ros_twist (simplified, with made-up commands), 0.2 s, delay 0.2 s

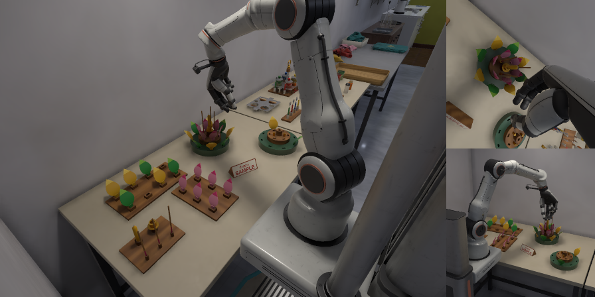R 567 -254 239, -53 -22 -82, 83 -29 -47, 21, tips 21 45 176, 34 87 177, 9 88 178, -14 57 94, -31 56 84. Base. Camera -41 508 698, 53 -62 -57, -76 -65 -1

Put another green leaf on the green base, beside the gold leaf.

twist: {linear: {x: 0.103, y: 0.249, z: 0.000}, angular: {x: 0.01, y: 0.03, z: 0.34}}
gripper: {position: 0.021}
thumb: {thumb_x: 0.000, thumb_y: 0.000, thumb_z: 0.000}
index: {index_x: 0.000, index_y: 0.000, index_z: 0.000}
middle: {middle_x: 0.000, middle_y: 0.000, middle_z: 0.000}
ring: {ring_x: 0.000, ring_y: 0.000, ring_z: 0.000}
little: {little_x: 0.000, little_y: 0.000, little_z: 0.000}
cmd_vel: {linear: {x: 0.000, y: 0.000}, angular: {z: 0.00}}
